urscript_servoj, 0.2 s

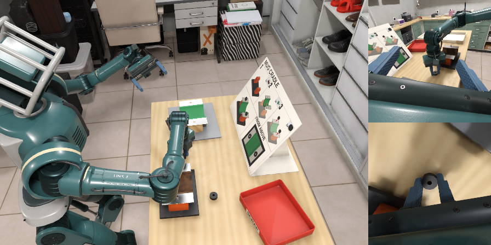R joints 78 29 -87 91 -100 88 -51, 483 -103 17, 0 1 -100, 92 39 0, 28. L joints 39 44 -19 104 124 -64 110, 466 124 265, 11 -99 -7, -94 -8 -33, 110. Torso joints 380. Base. Camera 207 -893 997, 25 68 -69, 91 -41 -6
servoj([1.3644, 0.4997, -1.5103, 1.5867, -1.7494, 1.5278, -0.8921]) # right
rq_move(189) # right
servoj([0.6720, 0.7618, -0.3370, 1.8180, 2.1631, -1.1110, 1.9218]) # left
rq_move(0) # left
set_torso([0.380])
set_base([0.000, 0.000, 0.0000])

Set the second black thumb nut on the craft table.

servoj([1.3603, 0.4982, -1.5122, 1.5811, -1.7484, 1.5262, -0.8950]) # right
rq_move(255) # right
servoj([0.6729, 0.7606, -0.3379, 1.8159, 2.1628, -1.1116, 1.9214]) # left
set_base([0.000, 0.000, -0.0002])
